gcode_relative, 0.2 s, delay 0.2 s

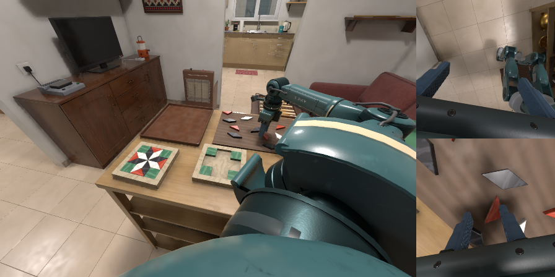R 241 -649 49, 1 0 -100, 5 -100 0, 44. L 262 402 379, 0 0 -100, 0 -100 0, 110. Base. Head -50 40. Camera 84 -65 468, 49 -59 -64, -77 -64 0

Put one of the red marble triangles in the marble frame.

T1 G91 G1 X-1.8 Y-2.3 Z-1.0 A0.2 B0.2 C-7.0 S43.5
